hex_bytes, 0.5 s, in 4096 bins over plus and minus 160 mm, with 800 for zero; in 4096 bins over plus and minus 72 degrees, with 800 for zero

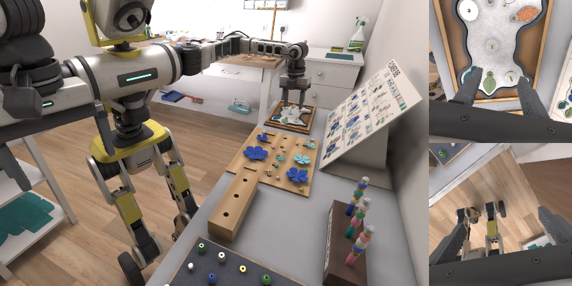R -226 219 272, 0 100 0, -73 0 -68, 110. L 328 385 861, 9 99 -7, 77 -12 -63, 54. Base. Camera 457, 0 56 83, 100 0 0

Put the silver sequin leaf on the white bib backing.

8008008008008008000003406FD7E273C83DBF382B800800800
